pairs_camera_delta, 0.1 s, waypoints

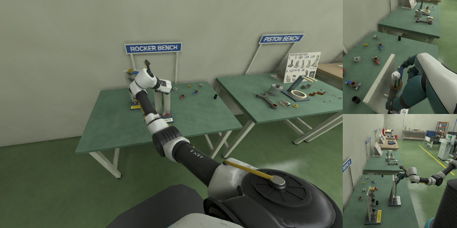R -49 -159 746, -14 20 97, 97 -15 17, 58, tips 15 -3 124, 15 96 125, 6 45 63, -10 43 56, -22 42 51. Base. Head -26 44. Camera 702, 2 -70 -72

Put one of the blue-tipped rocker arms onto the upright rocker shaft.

position x=-2 y=+58 z=+60 rotation rx=-1.4 ry=+0.2 rz=-0.2 grip=-15 thumb thumb_x=+0 thumb_y=+21 thumb_z=+1 index index_x=+1 index_y=-21 index_z=+1 middle middle_x=+0 middle_y=+0 middle_z=+0 ring ring_x=+1 ring_y=-1 ring_z=+1 little little_x=+1 little_y=-1 little_z=+1 | base forward=+0 left=+0 turn_left=+0.0 | head pan=+0.1 tilt=+0.0
